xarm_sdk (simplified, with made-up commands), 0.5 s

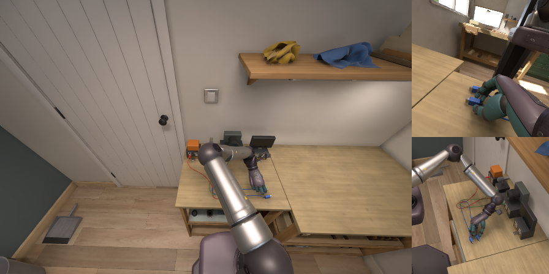R 414 -170 20, -17 -41 -90, -98 3 17, 13, tips 15 33 125, 24 61 126, 6 60 126, -10 40 66, -21 39 59. Base. Camera 26 156 801, 73 2 -69, 3 -100 0
arm.set_servo_cartesian([414.5, -170.4, 20.3, 169.1, -24.0, -87.0])
arm.set_gripper_position(114)
arm.move_thumb(15.4, 32.7, 124.7)
arm.move_index(23.7, 60.9, 125.7)
arm.move_middle(6.3, 60.2, 125.8)
arm.move_ring(-10.2, 40.4, 66.2)
arm.move_little(-21.4, 39.4, 59.1)
base.move(0.0, 0.0, 0.0)

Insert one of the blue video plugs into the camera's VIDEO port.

arm.set_servo_cartesian([414.2, -170.1, 20.3, 169.1, -24.0, -87.2])
arm.set_gripper_position(0)
arm.move_thumb(16.3, 47.9, 120.3)
arm.move_index(23.1, 51.6, 123.3)
arm.move_middle(5.4, 51.0, 122.5)
arm.move_ring(-10.2, 40.4, 63.2)
arm.move_little(-21.4, 39.4, 57.1)
